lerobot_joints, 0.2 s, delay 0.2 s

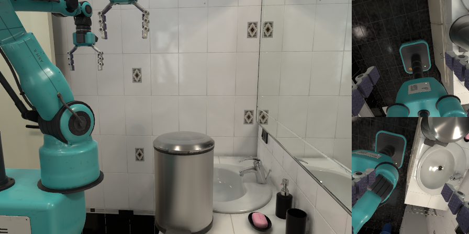R joints 32 -27 59 0 90 -32, 218 -293 744, 0 0 -100, 0 -100 0, 116. L joints -22 21 81 0 90 22, 540 -26 643, 0 0 -100, 0 -100 0, 116. Torso joints 373. Camera -649 -529 659, 98 9 -18, 9 -100 -1
{"right_j1.pos": 31.7, "right_j2.pos": -27.4, "right_j3.pos": 59.1, "right_j4.pos": 0.0, "right_j5.pos": 90.0, "right_j6.pos": -31.7, "right_grip.pos": 100, "left_j1.pos": -21.8, "left_j2.pos": 20.5, "left_j3.pos": 81.3, "left_j4.pos": 0.0, "left_j5.pos": 90.0, "left_j6.pos": 21.8, "left_grip.pos": 100, "t1.pos": 372.5}

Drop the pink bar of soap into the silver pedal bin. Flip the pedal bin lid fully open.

{"right_j1.pos": 31.8, "right_j2.pos": -27.8, "right_j3.pos": 59.6, "right_j4.pos": 0.0, "right_j5.pos": 90.0, "right_j6.pos": -31.8, "right_grip.pos": 100, "left_j1.pos": -21.9, "left_j2.pos": 20.4, "left_j3.pos": 82.0, "left_j4.pos": 0.0, "left_j5.pos": 90.0, "left_j6.pos": 21.9, "left_grip.pos": 100, "t1.pos": 330.6}
